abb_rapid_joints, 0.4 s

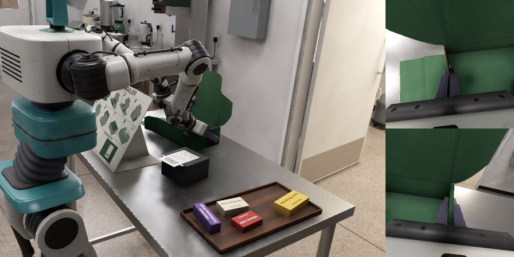R joints 99 8 -144 90 -155 54 -47, 650 -109 29, 84 -3 -55, -3 -100 1, 10. L joints 95 18 -121 76 -99 52 -115, 620 119 18, 37 0 -93, 0 -100 0, 3. Torso joints 384. Base. Camera -367 -1053 573, 65 68 -34, 74 -67 7
T_ROB_R: MoveAbsJ [99.3,8.1,-144.2,90.3,-155.2,53.7,-47.4], vmax, fine, tool0;
T_ROB_R: g_MoveTo 9.5;
T_ROB_L: MoveAbsJ [95.2,18.5,-120.7,75.9,-98.9,52.0,-115.0], vmax, fine, tool0;
T_ROB_L: g_MoveTo 2.6;
Set_torso [384.5];
Set_base [0.0,0.0,0.0];

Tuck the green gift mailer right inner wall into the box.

T_ROB_R: MoveAbsJ [94.7,10.9,-140.6,90.3,-161.8,58.6,-47.9], vmax, fine, tool0;
T_ROB_R: g_MoveTo 15.5;
T_ROB_L: MoveAbsJ [93.6,17.9,-121.1,74.8,-99.2,50.7,-115.4], vmax, fine, tool0;
T_ROB_L: g_MoveTo 4.6;
Set_torso [385.5];
Set_base [0.2,0.3,0.1];
